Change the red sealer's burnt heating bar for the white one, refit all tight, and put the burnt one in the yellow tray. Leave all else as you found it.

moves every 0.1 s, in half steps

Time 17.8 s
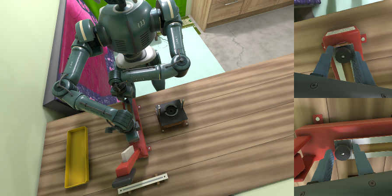C558 R459677303500600500473500596037e392618338 L445677355500600500595500469036e519628368

R500500500500610498500 L502498500500610500500
R500500500500610500500e500500500 L500498500500610500500e497480497
R500500500500612500500 L500500500500612500500
R500500500498612499500 L500500500500610500500
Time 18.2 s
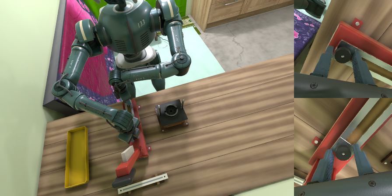C558 R459677303500600500553500585037e392618338 L445677355500600500540500409036e519624368

R500502500498610499500e498504500 L500500500500610500500
R500500500500610498500 L500500498500612500500
R500500500500610498500 L500500500500612500500
R500500500500612500500e502498500 L500500500500610500500
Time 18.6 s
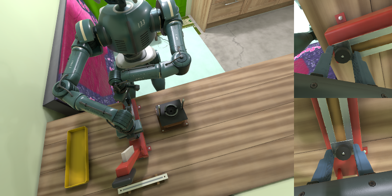C558 R459677303500600499598500517037e392619339 L445677355500600500459500409036e519622367

R500500500500612500500 L500500500500610500500e500486498
R500498500500610498500 L500500500500612502500
R500500500500610498500 L500500500500612502500
R500502500500612498500 L500500500500610500500
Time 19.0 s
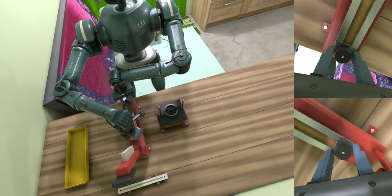C558 R458677303500600500585500447037e392619339 L445677355500600500409500459036e520621367

R500500500498612499500 L500500500500610500500
R500500500498610500500e502498500 L500500500500610500500
R500500500500602500500 L500500500500604500500
R500500500500564498500 L500500500500566500500
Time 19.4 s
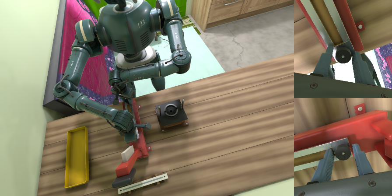C558 R459677303500600500510500400037e392620339 L445677355500600500412500548036e519619367

R500500500500524498500
R500500500500504500500
hold
R500500500500498500486 L500500500500498500486
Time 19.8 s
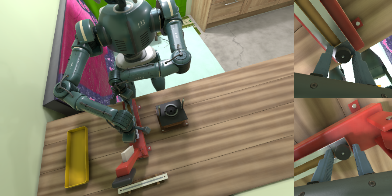C558 R459677303500600500499500400037e392620339 L445677355500600500417500556036e519619367

R500500500500488500500 L500500500500488500500
R500500500500472500500 L500500500500472500500e502494500
R500500500500440502500 L500500498500440500500
R500500500500408502500e498492500 L500500498500410500500
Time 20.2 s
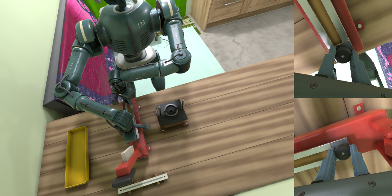C558 R459677303500600500515500401027e392621339 L445677355500600500410500543027e519619367

R500500500500394502495 L500500498500394500495
R500500500502392501500 L500500498500392500500
R500500502502392501500 L500500498500392498500
R499500502502392501500e498496500 L500500498500392498500
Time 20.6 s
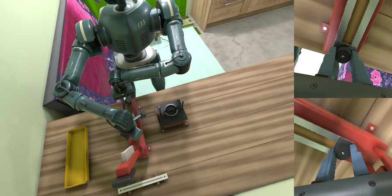C558 R459677303500600500581500441027e392620339 L445677355500600500406500466027e519621367

R499500502502392501500 L500500498500390498500
R499500502502390501500 L500500498500390498500e498504500
R499500502500390502500 L500500498500392498500
R499500502501392504500e500492500 L500500498500392500500
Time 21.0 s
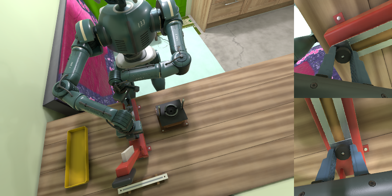C558 R459677303501600499596499528027e392619339 L445677355500600500470500405027e519622367

R499500502501392504500 L500500498500390500500
R498500500501392504500 L500500498500392498500
R498500500501390504500 L500500498500392498500e500508502
R496500501501392504500 L500500498500392500500
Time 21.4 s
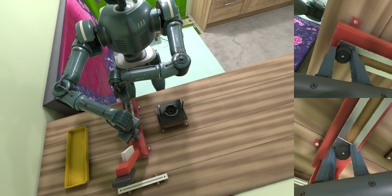C558 R459677303501600500545500589027e392618339 L445677355500600501548500413027e519625368

R496500501500392502500e498494500 L500500498498390500500
R496500501500392502500 L500500498498390499500
R498500500500392502500 L500500498500392498500
R498500500500392502500 L500500498500392498500e498510500
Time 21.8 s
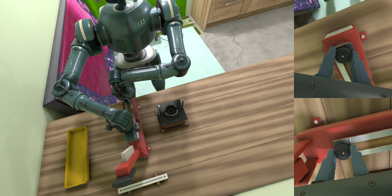C558 R459677303501600500476500597027e392618339 L445677355500600500594500466027e519628368

R498500500500390502500e501490498 L500500498500390498500
R498500500500392502500 L500500500500392498500
R498500499500392502500 L500500500498392499500
R498500499501400504500 L500500500500400498500e499508504
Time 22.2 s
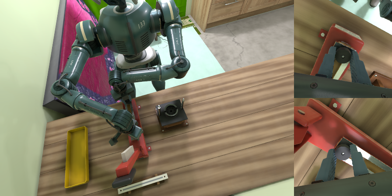C558 R459677304501600500408501539027e392617338 L445677355500600500584500555027e518631369

R498500499500438502500 L500500500500438500500
R498500499500478502500 L500500500500478500500
L500500500500496500500
hold
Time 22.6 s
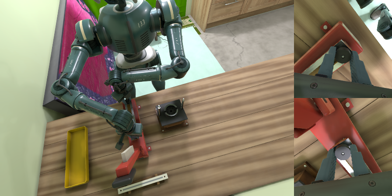C558 R459677304500600500401500512027e392617338 L445677355500600500565500576027e518631369

R498500499498508500510 L500500500500508500510
R498500499498546500509 L500500500500546500509
R498500500500588500500 L500500500500588500500
R502500501500608500500 L500500500500606500500
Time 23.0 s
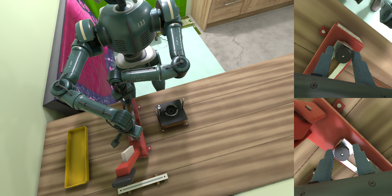C558 R458677303500600500410500544036e392617338 L445677355500600500587500550036e519630369

R502500500500612500500e504496499 L500500500500610502500
R500500500500610498500 L500500500500612502500e503478495
R500500500498610499500 L500500500500612500500
R500500500500612498500 L500500500500610500500
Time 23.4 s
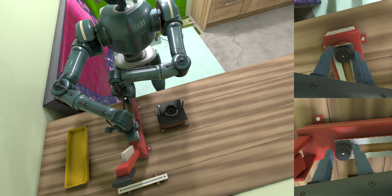C558 R458677303500600499473501596036e392617338 L445677355500600500595500469036e519626368

R500502500500612498500 L500500500500610500500
R500500500500610500500 L501500498500612500500
R500500500500610500500e504498499 L500500500500612500500
R500500500500612498500 L500500500500610500500
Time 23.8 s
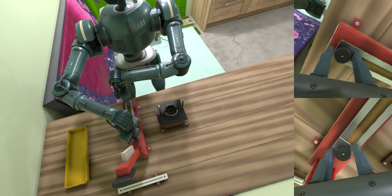C558 R459677303500600500553500585036e392618338 L445677355500600500541500409036e519624368

R500498500498612499500 L500500500500610500500
R500500500500610500500 L500500500500610500500
R500500500500610500500e502502500 L500500500500612500500e498488499
R500500500500610498500 L500500500500612500500
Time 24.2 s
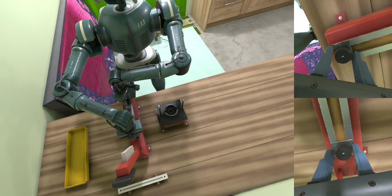C558 R458677303500600500598500518036e392619339 L445677355500600500460500408036e519622367

R500500500498612499500 L500498500500612502500
R500502500500612498500e498500500 L500500500500610502500
R502500500500610498500 L500500500500610500500
R500498500500612498500 L500500500500612500500
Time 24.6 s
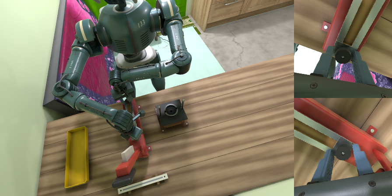C558 R459677303500600500579500439036e392619339 L445677355500600500405500469036e519621367

R499500502500612500500 L500500500500612500500e498488499
R500500500500612500500 L501500498500610500500
R500500500498604500500e500498500 L500500500500604500500
R500502500498564500500 L500500500500564500500
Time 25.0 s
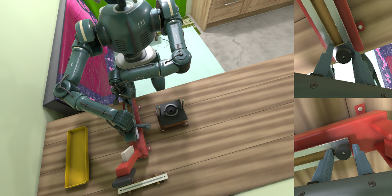C558 R459677303500600500518500402036e392620339 L445677354500600500408500539036e519619367

L500500500500524500500
hold
L500500500
R500500500500498500486 L500500500500496500486
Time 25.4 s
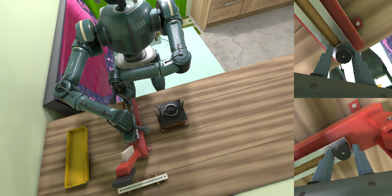C558 R459677303500600500499500400036e392620339 L445677354500600500418500557036e519619367

R500500500500488500500 L500500500500488500500
R500500500500472500500 L500500500500472500500
R500498500502440500500 L502500500500440500500
R500498500502410500500 L500500500500408500500e500500500
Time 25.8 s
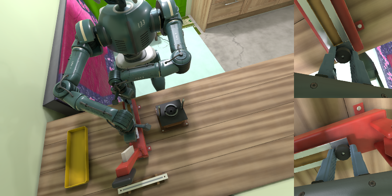C558 R459677303500600500523500403027e392620339 L445677355500600500406500535027e519620367

R500498500500394502500 L500500500500394500500
R500500502500392502500 L500500500500392498500
R500498502502392501500e500492500 L500500500500392498500
R500498502502390501500 L500500500500390498500
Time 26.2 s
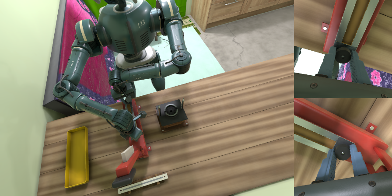C558 R459677303500600499586500449027e392619339 L445677355500600500410500457027e519621367

R499498502502390501500 L500500500500392498500
R499500502502392501500 L500500500500392498500e498506500
R499500502502392501500 L500500500500390500500
R499498502500392502500e503492497 L500500500500392500500
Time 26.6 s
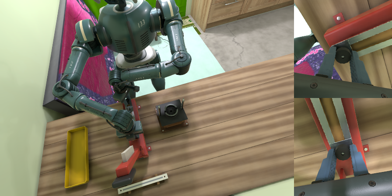C558 R459677303501600499598499518027e392619339 L445677355500600500460500408027e519622367

R499500502501390504500 L500500498500392500500e498506500
R499500502501392504500 L500500498500392498500
R496498501501392504500 L500500498500390498500
R496498501501392504500 L500500498500390500500
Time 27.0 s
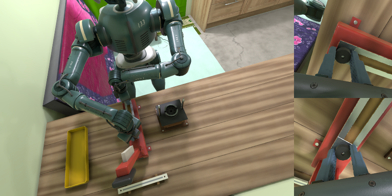C558 R459677303501600500545500589027e392618339 L445677355500600500549500413027e519624368

R496498501501392504500 L500500498500392500500e502508501
R496498501500390502500 L500500498500392500500
R496498501500390502500e498494500 L500500498500390500500
R496498501500392502500 L500500498500392498500
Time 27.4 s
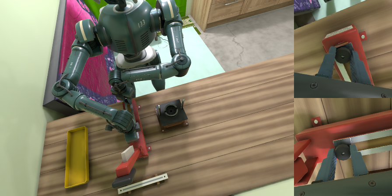C558 R459677303501600500475500597027e392618339 L445677355500600501594500466027e519627368

R496498501500392502500 L500500498500392498500
R498498499500392502500e500494500 L501500498498390499500
R498498499500392502500 L501500498498392499500
R498498499500400502500 L501500498500398498500
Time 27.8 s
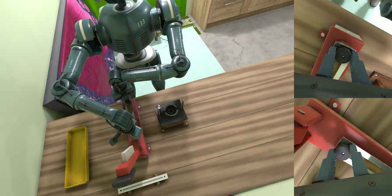C558 R459677304501600500412501548027e392617339 L445677355500600500589500546027e519630369

R498498499499438502500 L501500498500436500500
R498500499499478502500
hold
R498500499500500502500
hold
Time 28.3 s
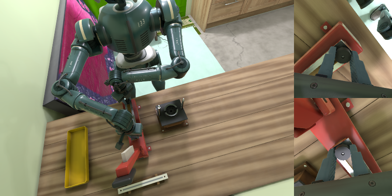C558 R459677304501600500401501512027e392617339 L445677355500600500565500576027e518632369

hold
R498500499500548502510e502494500 L502500500500546500510e503486495
R498500499500594500500 L501500498500592500509
R500498500500610500500 L500500500500610500500
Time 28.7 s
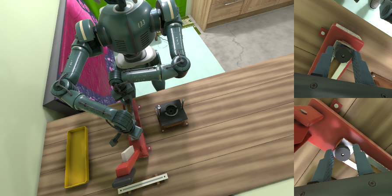C558 R458677303500600500416500553037e392617338 L445677354500600500591500541036e519630369

R500500502500610500500e502498500 L498500500500612500500
R500500502500610500500 L498498500500612500500
R500500500498612499500 L500500500500612502500
R500500500498612499500 L500500500500610502500
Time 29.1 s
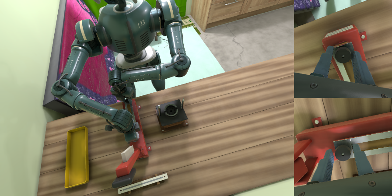C558 R458677303500600499483501599037e392617338 L445677355500600500591500459036e519627368

R500500500500610500500e502500500 L500500500500610500500e503480497
R500500500500610500500 L500500500500612500500
R500500500500612498500 L500500500500610500500
R500500500500612498500e498498500 L500500500500610502500
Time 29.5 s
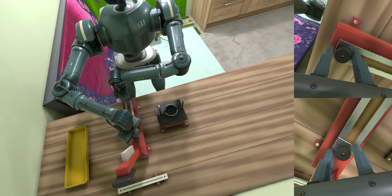C558 R459677303500600500553500585037e392618339 L445677355500600500541500409036e519624368

R500500500500610498500 L500500500500612500500
R502500500500612500500 L502500500500612500500
R500502500500612500500 L500500500500612500500
R500500500498610499500e498504500 L500500500500610500500
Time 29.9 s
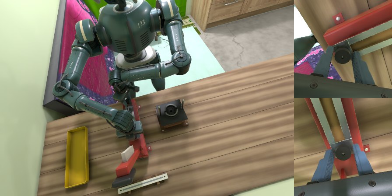C558 R459677303500600500600500507037e392619339 L445677354500600500450500413036e519622367

R500500500498610499500 L500498500500610500500
R500500500500610498500e500500500 L500498500500610502500e500488498
R500500500500610498500 L500500500500610502500
R500498500500612498500 L500502500500610500500
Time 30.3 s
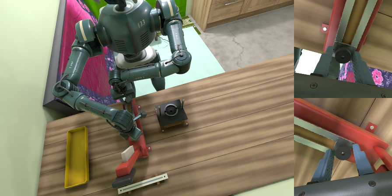C558 R459677303500600500572500431037e392619339 L445677355500600500402500479036e519620367

R500500500500612498500e500502500 L500500500500612500500
R500500500500610500500 L500500500500612500500
R500500500500602500500 L500500500500602500500
R500500500500564500500 L500500500500564502500
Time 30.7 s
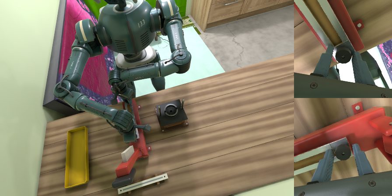C558 R459677303500600500504500400037e392620339 L445677355500600500415500553036e519619367

R498500500500524500500 L500500500500524502500
L500500500500504500500
hold
R500500500500496500485 L500500500500498500486
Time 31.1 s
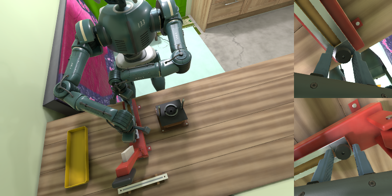C558 R458677303500600500499500400036e392621339 L445677355500600500417500556036e519619367

R500500500500488500500 L500500500500488500500
R500500500500472500500 L500500500500472500500e502492500
R500500500500440500500e501492498 L502500500500440500500
R500500500500408500500 L502500500500408498500
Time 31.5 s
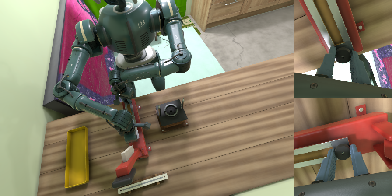C558 R458677303500600500523500403027e392620339 L445677355500600500406500535027e519618367

R500500502500394502500 L500500500500394498500
R500500502500392502500 L500500500500392498500
R500500502502392501500e502492500 L500500500500392498500
R500500502502390501500 L500500500500392500500
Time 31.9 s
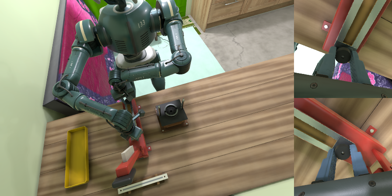C558 R459677303500600500591499458027e392619339 L445677355500600500414500448027e519620367

R500500502502390501500 L500500500500390500500
R499500502500392502500 L500500500500390498500e498504500
R499500502500392502500 L500500500500392498500
R499500502501390504500e502492500 L500500500500392500500
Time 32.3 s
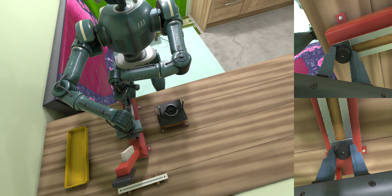C558 R459676303501600499593499538027e392619339 L445677355500600500480500402027e519622367

R499500502501392504500 L500500498500392500500
R497500503501392504500 L500500498500390500500
R497500503501392504500 L500500498500392500500e498506500
R496500501501392504500 L500500498500392500500
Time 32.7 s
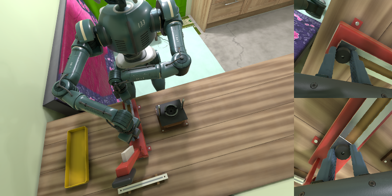C558 R459676303501600500536500593027e392618339 L445677355500600500557500418027e519624368

R496500501501392504500e500492500 L500500498500390500500
R496500501500390502500 L500500498500390500500
R496500501500390502500 L500500498500392500500
R496500501500392502500 L500500498500392498500e499510502
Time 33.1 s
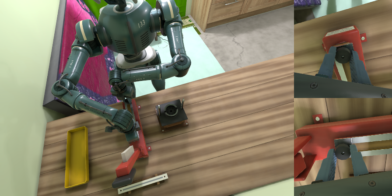C558 R459676303501600500456501590027e392618338 L445677355500600500599500486027e519627368

R496500499500392502500 L500500498500390498500
R496500499501392504500e502494500 L500500498500390498500
R496500499501392504500 L501500498500392498500e499510502
R498500499500400502500 L501500498500400500500
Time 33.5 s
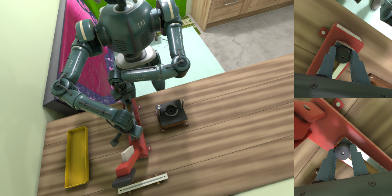C558 R459676304501600500408501539027e392617338 L445677355500600500584500554027e519630369

R498500499500436502500 L502500500500436500500
hold
L502500500500496500500
hold
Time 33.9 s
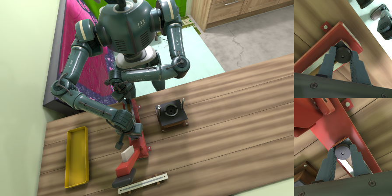C558 R459676304501600500401501512027e392617338 L445677355500600500565500576027e519631369

hold
L500500500500500500500
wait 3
R498500499498546500510 L502500500500548500510
R498500499498592500500 L502500500500596500500
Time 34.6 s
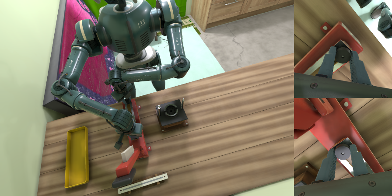C558 R459676304501600500401501516027e392617338 L445677355500600500568500574027e519630369

R498500499500612500500e502502500 L500500500500612500500
R502500501500612500500 L500500500500610500500
R502500501500610500500 L500500500500610500500
R500502500500610498500e498502500 L500500500500612500500
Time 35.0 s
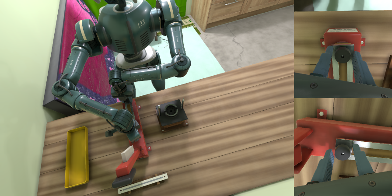C558 R459676304500600500453500588037e392618338 L445677355500600500599500490037e519627368

R500500500498612499500 L500500500500612500500
R500500500498612500500 L500500500500612500500
R500500502500610500500e502500500 L500500500500610500500
R500500500500612498500 L500500500500610500500e499480496
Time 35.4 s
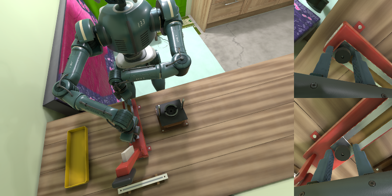C558 R459677304500600500534500594037e392618339 L445677355500600500559500419037e519625368

R500500500500612498500 L500500500500610500500
R500500500500610498500 L500498500502612500500
R500500500500610498500e498500500 L500500500502610500500
R500500500500610498500 L500500500500610502500
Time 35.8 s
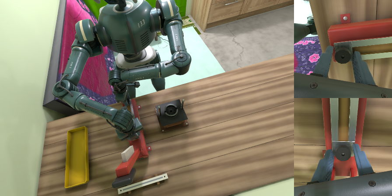C558 R459677304500600500588500547037e392619339 L445677355500600500490500401037e519622367

R500500500500612500500 L500500500500612502500
R500500500500612500500 L500500500500612500500
R500500500498610499500e498500500 L500500500500610500500
R498500500498610499500 L500500500500610500500
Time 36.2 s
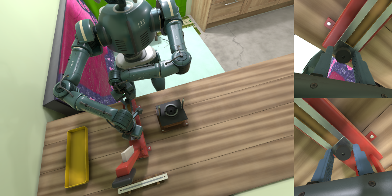C558 R459676303500600500594500466037e392620339 L445677355500600500419500441037e519620367

R500500500500612498500 L500500500500612502500
R500502500500612498500e500504500 L500500500500612502500
R500500500500610500500 L500500498500612500500e498490499
R500498500500602500500 L500500500500602500500
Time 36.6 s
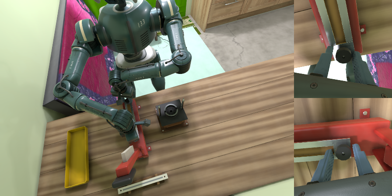C558 R458677303500600500537500407037e392620339 L446677355500600500402500521037e519619367

R500500502500564498500 L500498500500564502500
R500500500500524498500 L500500500
R500500498500504500500 L500500500500504500500
hold
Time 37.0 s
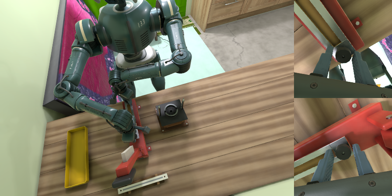C558 R458676303500600500499500400037e392621339 L445677355500600500418500557037e519619367

L500500500
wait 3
L498500499
hold
hold
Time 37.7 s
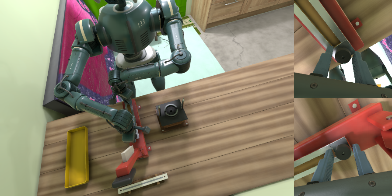C558 R458677303500600500499500400037e392621339 L445677354500600500418500557037e519619367

hold
R500500500500488500485 L500500500500488500486
R500500500500472500500 L500500500500470500500
R500500500500440500500 L500500500500438500500e502496500
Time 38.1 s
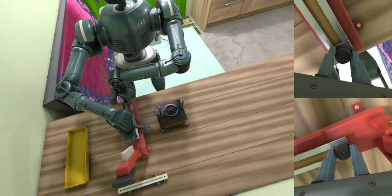C558 R458677303500600500515500401027e392621339 L445677354500600500409500542027e519619367

R500500502500408502500e501488498 L500500500500410500500
R500500502500394502500 L500500500500396498500
R500500502502392501500 L500500500500392498495
R501500504502392501500 L500500500500390500500
